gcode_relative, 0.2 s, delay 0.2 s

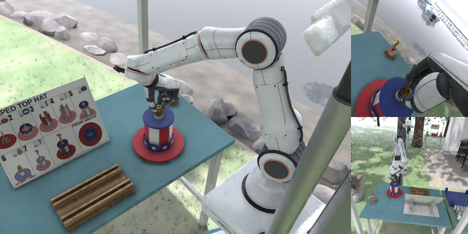R 582 43 1020, -1 1 -100, 24 -97 -1, 19, tips 22 46 177, 34 87 178, 9 85 178, -14 57 94, -30 55 85. Base. Camera -168 661 1857, 53 -51 -68, -66 -75 4

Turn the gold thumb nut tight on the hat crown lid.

G91 G1 X-1.2 Y-0.9 Z0.3 A-0.1 B-0.5 C19.5 S8.5
M100 (thumb) 0.6 9.0 -2.7
M100 (index) -1.0 -3.3 -0.9
M100 (middle) 0.0 -5.0 -1.0
M100 (ring) 0.0 0.5 -3.6
M100 (little) 0.5 0.9 -4.3
